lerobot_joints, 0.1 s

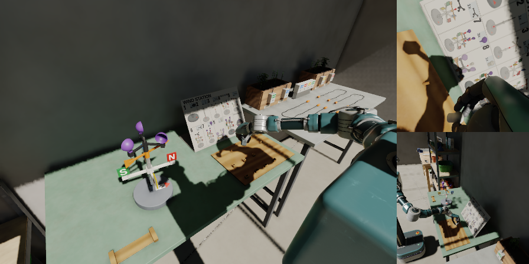R joints 55 62 -77 85 28 -47 33, 606 -420 79, 7 -46 -88, 99 13 1, 14, tips 14 30 124, 24 59 125, 6 59 125, -10 41 60, -22 40 55. Torso joints 730. Base. Camera 88 270 683, 67 -49 -56, -58 -81 2
{"j1.pos": 54.8, "j2.pos": 61.9, "j3.pos": -77.4, "j4.pos": 84.9, "j5.pos": 28.0, "j6.pos": -46.6, "j7.pos": 33.1, "grip.pos": 15, "thumb_x.pos": 14.5, "thumb_y.pos": 29.6, "thumb_z.pos": 124.3, "index_x.pos": 24.2, "index_y.pos": 58.6, "index_z.pos": 125.5, "middle_x.pos": 6.1, "middle_y.pos": 58.7, "middle_z.pos": 125.3, "ring_x.pos": -9.7, "ring_y.pos": 40.7, "ring_z.pos": 60.4, "little_x.pos": -21.6, "little_y.pos": 40.1, "little_z.pos": 54.6, "t1.pos": 730.5, "forward.pos": 0.0, "left.pos": 0.0, "turn_left.pos": 0.0}

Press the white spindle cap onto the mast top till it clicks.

{"j1.pos": 56.5, "j2.pos": 62.0, "j3.pos": -76.7, "j4.pos": 88.9, "j5.pos": 29.2, "j6.pos": -50.1, "j7.pos": 31.8, "grip.pos": 0, "thumb_x.pos": 15.5, "thumb_y.pos": 35.8, "thumb_z.pos": 122.7, "index_x.pos": 22.8, "index_y.pos": 55.8, "index_z.pos": 124.4, "middle_x.pos": 6.0, "middle_y.pos": 56.2, "middle_z.pos": 124.3, "ring_x.pos": -9.8, "ring_y.pos": 40.0, "ring_z.pos": 60.8, "little_x.pos": -21.0, "little_y.pos": 39.9, "little_z.pos": 54.9, "t1.pos": 730.5, "forward.pos": 0.0, "left.pos": 0.0, "turn_left.pos": 0.0}
